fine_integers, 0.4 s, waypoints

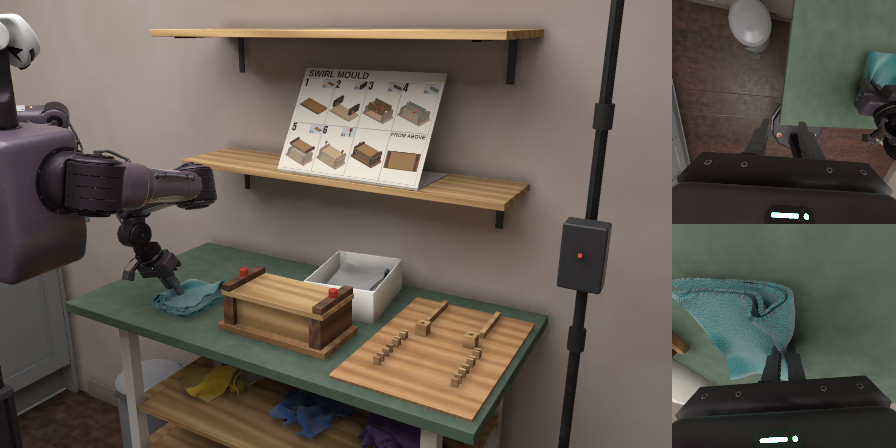R 506 21 886, 44 -20 -88, -2 97 -23, 9. L 445 302 1069, 1 -14 -99, 0 -99 14, 39. Base. Camera -702 -1145 1588, 84 46 -30, 48 -88 0
50594,2052,88643,-1021,26741,-3070,855,44457,30188,106896,30020,62,98,3942,0,0,0

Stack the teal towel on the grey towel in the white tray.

50658,790,90342,-873,26741,-2842,458,44552,30168,106871,30038,64,89,3942,0,-5,1
